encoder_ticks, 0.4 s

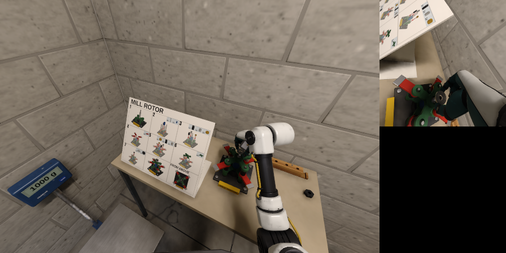R joints 21 11 115 21 -98 -11, 501 -249 180, 3 -4 -100, 94 33 1, 16, tips 14 24 124, 15 67 126, 7 43 67, -10 42 60, -21 40 54. Torso joints 434. Base. Camera 77 -7 696, 76 -3 -65, -4 -100 0
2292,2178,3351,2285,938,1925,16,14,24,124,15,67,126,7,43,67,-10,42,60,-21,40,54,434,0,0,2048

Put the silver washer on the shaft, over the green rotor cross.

2283,2183,3348,2294,951,1928,1,15,29,124,16,62,125,7,43,68,-10,42,59,-21,40,55,434,0,0,2048
